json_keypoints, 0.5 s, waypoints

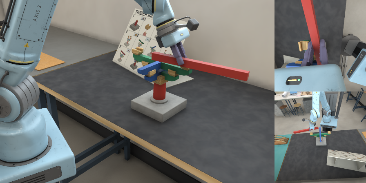R 532 -125 1058, 22 -43 -87, -90 -44 -1, 17. Base. Camera 14 -752 1352, 45 77 -45, 86 -50 0
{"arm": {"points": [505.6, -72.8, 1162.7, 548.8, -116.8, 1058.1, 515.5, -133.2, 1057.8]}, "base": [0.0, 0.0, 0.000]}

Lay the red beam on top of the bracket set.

{"arm": {"points": [500.9, 47.0, 1179.1, 534.5, -2.5, 1074.1, 506.8, -12.4, 1074.0]}, "base": [0.0, 0.2, 0.000]}
